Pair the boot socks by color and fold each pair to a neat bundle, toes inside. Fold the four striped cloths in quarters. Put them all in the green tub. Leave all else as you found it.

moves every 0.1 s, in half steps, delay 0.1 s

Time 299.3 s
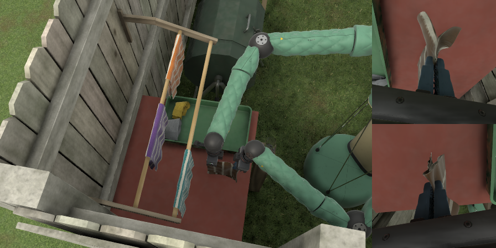C565 R510909389497599487521514597004e575830505 L536909384464593495481487403004e655871308

hold
hold
hold
hold
R503494505 L504494505
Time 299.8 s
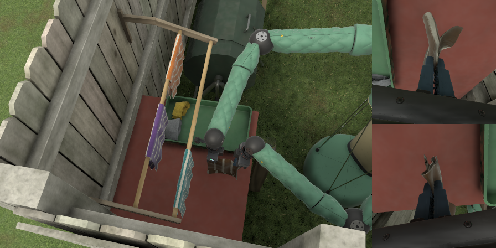C565 R511909391497599487521514597004e576830508 L537909386464593495481487403004e654871309

hold
hold
L504496498
hold
R504496498
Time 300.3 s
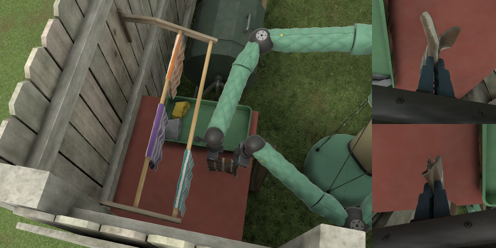C565 R511909392497599486521514597004e576830508 L537908387464593494481487403004e654871309

hold
hold
hold
hold
hold
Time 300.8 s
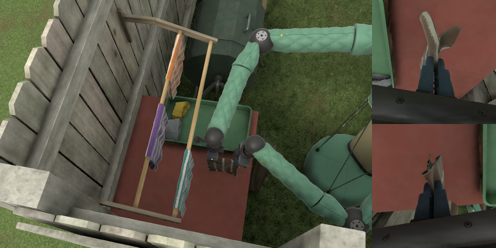C565 R511909392497599486521514597004e576830508 L537908387464593494481487403004e654871310

hold
hold
hold
hold
hold
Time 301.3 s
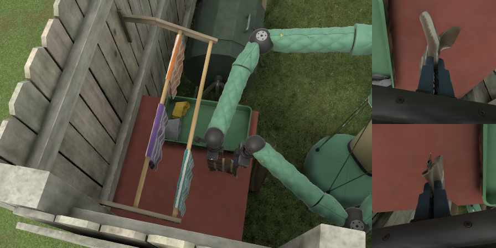C565 R511909392497599486521514597004e576830508 L537908386464593494481487403004e654871309

hold
hold
hold
R504496498500500500510
R504498498500500500505
